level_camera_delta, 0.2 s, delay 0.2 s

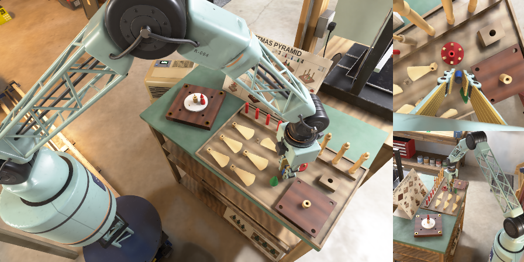R 226 868 403, 0 100 0, 19 0 -98, 23. Base. Camera 903, -11 81 58, 99 13 0

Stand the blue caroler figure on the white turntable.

R500493500500500500489 B500500500
